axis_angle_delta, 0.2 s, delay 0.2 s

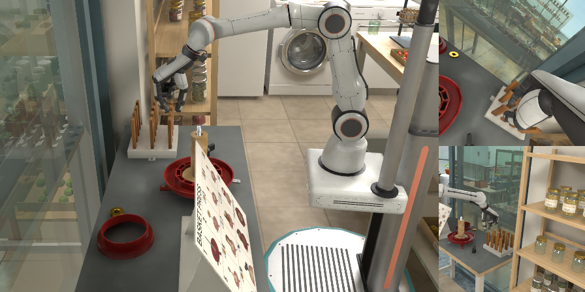R 681 20 191, -7 0 -100, 98 17 -7, 7, tips 21 46 177, 22 86 178, 9 62 105, -14 57 94, -30 56 85. Base. Camera 388 1469 870, 7 -87 -49, -99 -10 2

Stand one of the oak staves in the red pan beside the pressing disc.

position: 1.1 0.0 -1.5; rotation: -0.31 -0.49 -0.81 1.8; gripper: 0.7; thumb: 0.0 0.0 0.0; index: 0.0 0.1 0.0; middle: 0.0 0.0 0.0; ring: 0.0 0.0 0.1; little: 0.0 0.0 0.0
